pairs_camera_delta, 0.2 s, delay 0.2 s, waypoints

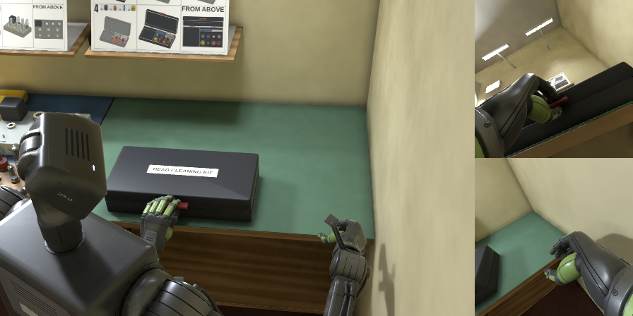R 228 182 1420, -44 2 90, 83 -39 41, 32, tips 15 23 124, 21 71 125, 4 71 125, -13 71 121, -28 73 109. L -166 134 1548, 38 -54 75, 2 82 57, 18, tips 15 -31 124, 21 -63 125, 4 -65 125, -12 -62 121, -28 -64 109. Base. Camera 1953, -4 -77 -63

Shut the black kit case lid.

R: position x=+0 y=+0 z=+0 rotation rx=-0.7 ry=+0.0 rz=-0.2 thumb thumb_x=+0 thumb_y=+0 thumb_z=+0 index index_x=+0 index_y=-1 index_z=+0 middle middle_x=+0 middle_y=+0 middle_z=+0 ring ring_x=+0 ring_y=-1 ring_z=+0 little little_x=+0 little_y=-1 little_z=+0 | L: position x=+0 y=+0 z=+1 rotation rx=-0.8 ry=+0.1 rz=+0.1 grip=+11 thumb thumb_x=+0 thumb_y=+6 thumb_z=+0 index index_x=+0 index_y=-4 index_z=+0 middle middle_x=+0 middle_y=-7 middle_z=+0 ring ring_x=+0 ring_y=-12 ring_z=+0 little little_x=+0 little_y=-7 little_z=+0 | base forward=+0 left=+0 turn_left=+0.0
